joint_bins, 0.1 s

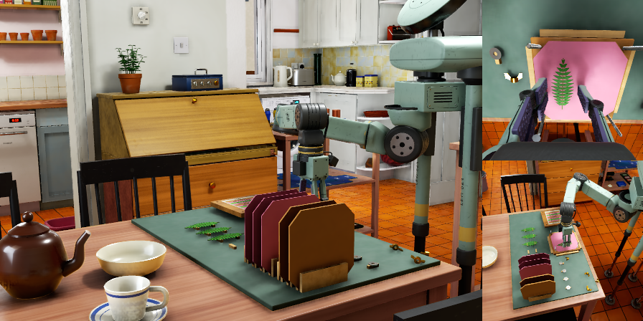R joints 36 98 -77 126 -76 95 -112, 562 177 818, 0 0 -100, 40 -92 0, 51. Torso joints 544. Base. Camera 946 1600 1199, -14 -98 -16, -99 15 -2

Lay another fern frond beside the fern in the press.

126 129 128 119 127 130 121 109 128 128 128 128
